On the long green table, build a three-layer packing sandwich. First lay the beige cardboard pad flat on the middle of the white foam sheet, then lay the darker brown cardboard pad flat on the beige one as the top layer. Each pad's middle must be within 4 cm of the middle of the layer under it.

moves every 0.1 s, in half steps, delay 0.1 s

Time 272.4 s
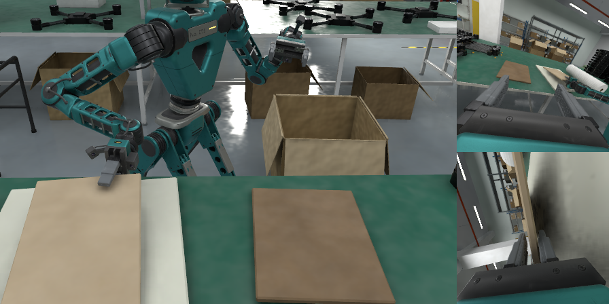C530 R431639448490519402496598520030e375619541 L547597566483507402402487516094e533643669

R500506496533500505521e502500483
R502506496535500506500e502502474
R502506496535500506513e506506470
R501506498535500506500e510508467
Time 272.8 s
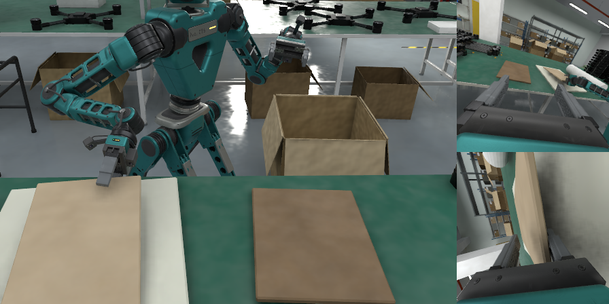C530 R431641447488542410493590543060e375620538 L547597566483507402402487516094e533643669

R500506500535500506511e513512464
R500506504535500506500e518516464
R500506509535500506509e516512463
R498506513535500506500e511500459
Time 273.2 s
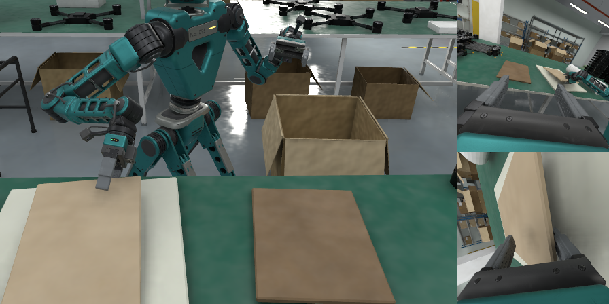C530 R431642447486564424489575565080e378623530 L547597566483507402402487516094e533643669

R496506518531500504506
R496504522522500504500
R496498527514500503504
R495490529508500502500
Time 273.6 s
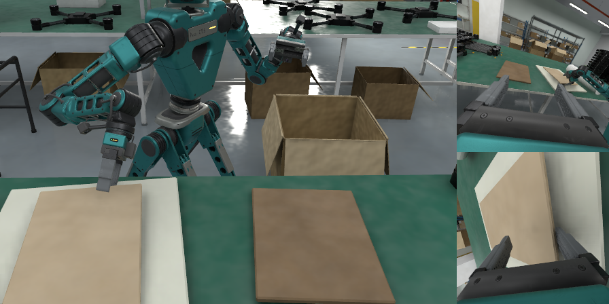C530 R430643451484577439486560579093e380622524 L547597566483507402402487516094e533643669

R495480524
R497470514
R498470508
hold
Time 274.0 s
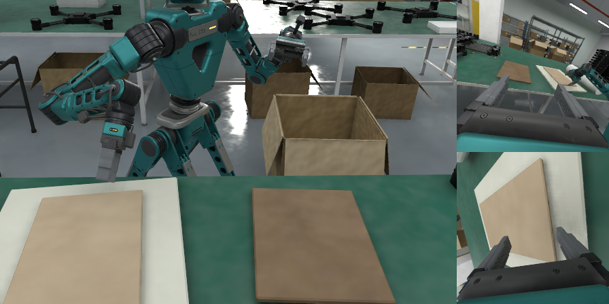C530 R429638456483579440486558580094e379622524 L547597566483507402402487516094e533643669

hold
hold
R504494493497494501500
R508486484490486502500
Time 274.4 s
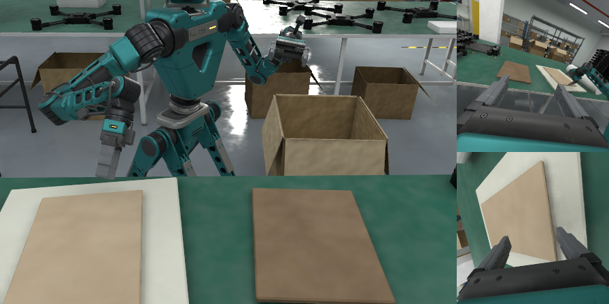C530 R429637456484578440485558580094e379621524 L547597566483507402402487516094e533643669

R510478476484480501500
R512472470481476502500
R515472469480474504500e497508519
R515472469479472503500e506520523
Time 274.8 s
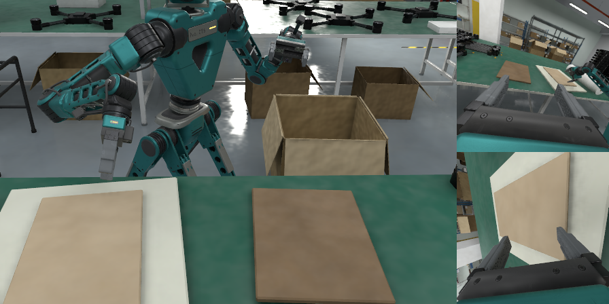C530 R432631450493571429472567569094e378620526 L547597566483507402402487516094e533643669

R517472470477472502500e506516525
R519472471476474504500
R522472473476474504500
R523474476478474505500e503510517
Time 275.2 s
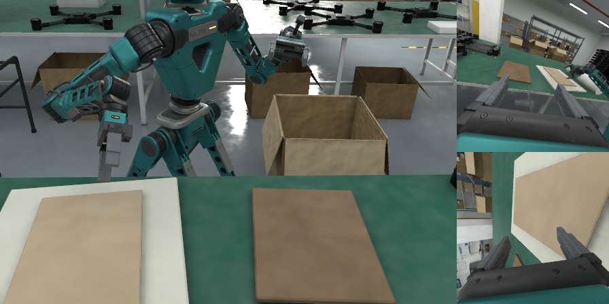C530 R436625444507557418458576550094e379623530 L547597566483507402402487516094e533643669

R525476477478474505500e513522515
R527478477477474506500e508514511
R532480480476474508500
R537482483476476508500
